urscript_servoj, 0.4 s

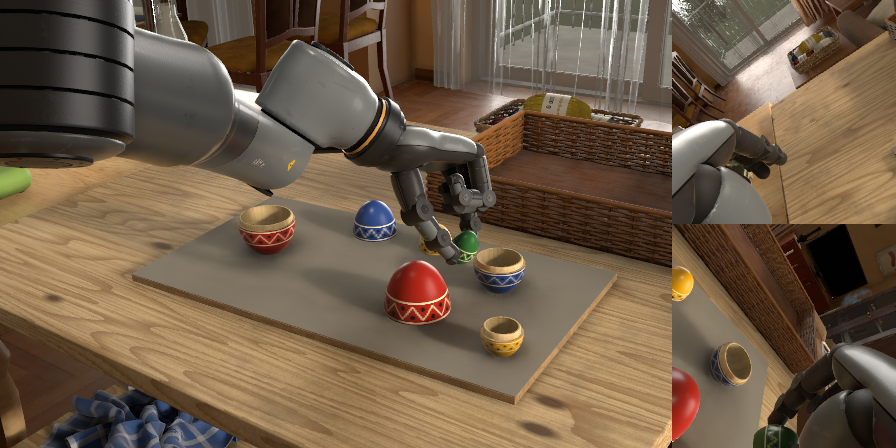R joints -18 101 -7 111 35 -53 64, 510 -584 115, -4 -42 -91, 92 -38 13, 10, tips 16 27 123, 25 63 125, 6 44 64, -13 42 57. L joints 97 36 -62 77 -114 87 -120, 604 -59 298, 0 0 -100, -100 0 0, 96, tips 17 13 122, 29 -106 123, 6 -107 125, -18 -107 121. Torso joints 591. Base. Camera -239 -844 490, 81 43 -41, 45 -89 -5
servoj([-0.3135, 1.7647, -0.1142, 1.9369, 0.6024, -0.9322, 1.1219]) # right
rq_move(228) # right
set_thumb([0.016, 0.027, 0.123]) # right
set_index([0.025, 0.063, 0.125]) # right
set_middle([0.006, 0.044, 0.064]) # right
set_ring([-0.013, 0.042, 0.057]) # right
servoj([1.6924, 0.6313, -1.0886, 1.3472, -1.9820, 1.5233, -2.1009]) # left
rq_move(0) # left
set_thumb([0.017, 0.013, 0.122]) # left
set_index([0.029, -0.106, 0.123]) # left
set_middle([0.006, -0.107, 0.125]) # left
set_ring([-0.018, -0.107, 0.121]) # left
set_torso([0.591])
set_base([0.000, 0.000, 0.0000])

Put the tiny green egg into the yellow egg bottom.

servoj([-0.1975, 1.6553, -0.3522, 1.8825, 0.2269, -1.0572, 1.1218]) # right
rq_move(255) # right
set_thumb([0.018, 0.038, 0.121]) # right
set_index([0.024, 0.052, 0.122]) # right
set_middle([0.006, 0.045, 0.064]) # right
servoj([1.6935, 0.6299, -1.0887, 1.3449, -1.9821, 1.5235, -2.1017]) # left
set_base([0.000, 0.000, -0.0001])
